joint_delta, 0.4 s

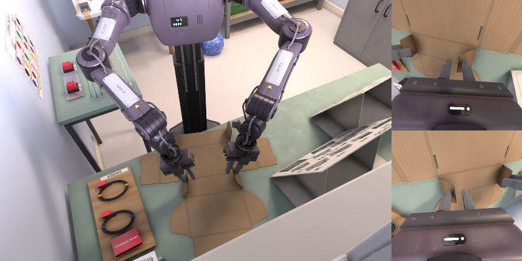R joints 77 23 -94 62 -59 3 128, 618 -82 921, 13 30 -94, -1 95 31, 27. L joints 78 24 -96 64 -57 3 132, 615 81 921, 14 -30 -94, -2 95 -31, 26. Torso joints 825. Base. Camera 1094 -67 1764, -63 4 -78, 13 99 -6

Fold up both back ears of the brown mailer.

R448473512451562526474499 L450473507451565528477499 B500500500
